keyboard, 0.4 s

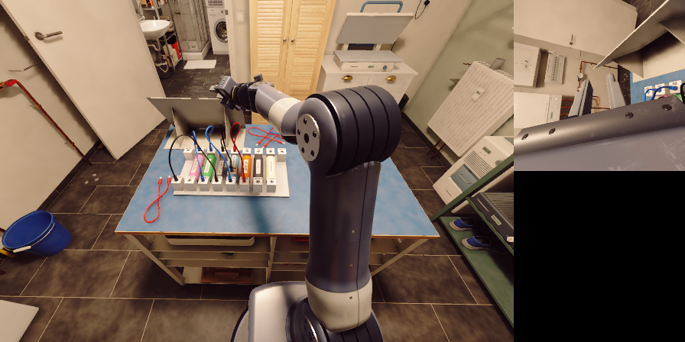R -138 319 659, -68 26 68, 55 80 24, 25. Base. Camera 692, 0 74 68, 100 0 0

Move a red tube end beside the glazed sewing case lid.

> a52 r16 s18 k9 e6 j13
